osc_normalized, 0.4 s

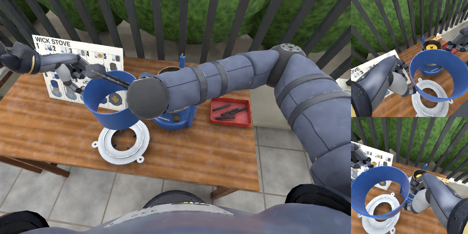R 427 78 323, 15 38 -91, 94 -35 0, 26, tips 11 19 124, 14 77 125, 7 44 71, -10 40 63, -21 39 57. L 493 231 325, -19 -37 -91, -90 44 1, 30, tips 14 -15 125, 15 -77 125, 7 -44 74, -10 -40 66, -22 -39 60. Base. Head -5 60. Camera 117 -5 735, 50 -4 -87, -9 -100 0

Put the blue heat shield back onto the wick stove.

[0.189, -0.288, 0.180, 0.000, 0.009, -0.007, 0.52, 0.005, -0.027, 0.009, -0.003, 0.027, 0.004, 0.003, 0.000, -0.012, 0.000, 0.006, -0.011, -0.004, 0.007, -0.007, 0.200, -0.291, 0.178, -0.004, -0.009, -0.011, 0.68, 0.001, -0.006, 0.000, 0.002, 0.010, 0.000, 0.000, 0.000, 0.000, 0.000, 0.000, 0.000, 0.000, 0.000, 0.000, 0.000, 0.000, 0.000, 0.000, 0.000]
